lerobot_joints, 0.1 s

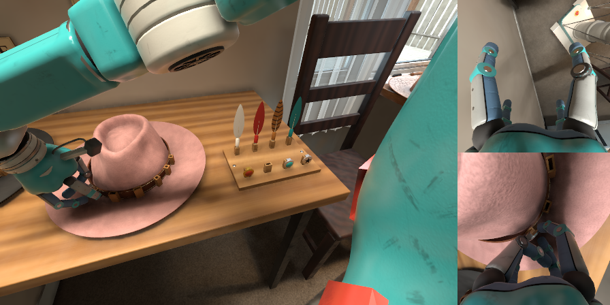R joints 66 0 -74 37 55 -84 -48, 514 -76 30, 5 -30 -95, -18 93 -31, 0, tips 0 23 85, 17 0 124, 0 18 123, -18 0 124. L joints 62 93 -36 113 -72 106 -50, 362 415 415, 0 0 -100, 0 -100 0, 126, tips 0 73 123, 73 0 123, 0 -73 123, -73 0 123. Torso joints 528. Base. Head -50 40. Camera 131 -65 351, 49 -58 -65, -76 -65 0
{"right_j1.pos": 66.1, "right_j2.pos": 0.5, "right_j3.pos": -73.6, "right_j4.pos": 37.3, "right_j5.pos": 55.0, "right_j6.pos": -83.5, "right_j7.pos": -48.0, "right_grip.pos": 0, "right_thumb_x.pos": 0.0, "right_thumb_y.pos": 23.4, "right_thumb_z.pos": 84.8, "right_index_x.pos": 16.8, "right_index_y.pos": 0.0, "right_index_z.pos": 123.7, "right_middle_x.pos": 0.0, "right_middle_y.pos": 18.1, "right_middle_z.pos": 122.9, "right_ring_x.pos": -17.6, "right_ring_y.pos": 0.0, "right_ring_z.pos": 124.0, "left_j1.pos": 61.8, "left_j2.pos": 92.6, "left_j3.pos": -36.0, "left_j4.pos": 112.7, "left_j5.pos": -71.7, "left_j6.pos": 106.3, "left_j7.pos": -49.7, "left_grip.pos": 100, "left_thumb_x.pos": 0.0, "left_thumb_y.pos": 72.7, "left_thumb_z.pos": 123.1, "left_index_x.pos": 72.8, "left_index_y.pos": 0.0, "left_index_z.pos": 123.1, "left_middle_x.pos": 0.0, "left_middle_y.pos": -72.8, "left_middle_z.pos": 123.1, "left_ring_x.pos": -72.8, "left_ring_y.pos": 0.0, "left_ring_z.pos": 123.1, "t1.pos": 528.0, "forward.pos": 0.0, "left.pos": 0.0, "turn_left.pos": 0.0, "pan.pos": -49.5, "tilt.pos": 40.3}

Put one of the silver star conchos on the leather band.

{"right_j1.pos": 65.6, "right_j2.pos": -0.1, "right_j3.pos": -73.8, "right_j4.pos": 36.2, "right_j5.pos": 54.7, "right_j6.pos": -82.7, "right_j7.pos": -48.2, "right_grip.pos": 0, "right_thumb_x.pos": 0.0, "right_thumb_y.pos": 23.3, "right_thumb_z.pos": 83.9, "right_index_x.pos": 9.7, "right_index_y.pos": 0.0, "right_index_z.pos": 120.7, "right_middle_x.pos": 0.0, "right_middle_y.pos": 17.4, "right_middle_z.pos": 122.5, "right_ring_x.pos": -11.0, "right_ring_y.pos": 0.0, "right_ring_z.pos": 121.2, "left_j1.pos": 61.8, "left_j2.pos": 92.6, "left_j3.pos": -36.0, "left_j4.pos": 112.7, "left_j5.pos": -71.7, "left_j6.pos": 106.3, "left_j7.pos": -49.7, "left_grip.pos": 100, "left_thumb_x.pos": 0.0, "left_thumb_y.pos": 72.7, "left_thumb_z.pos": 123.1, "left_index_x.pos": 72.8, "left_index_y.pos": 0.0, "left_index_z.pos": 123.1, "left_middle_x.pos": 0.0, "left_middle_y.pos": -72.8, "left_middle_z.pos": 123.1, "left_ring_x.pos": -72.8, "left_ring_y.pos": 0.0, "left_ring_z.pos": 123.1, "t1.pos": 528.0, "forward.pos": 0.0, "left.pos": 0.0, "turn_left.pos": 0.0, "pan.pos": -49.4, "tilt.pos": 40.3}
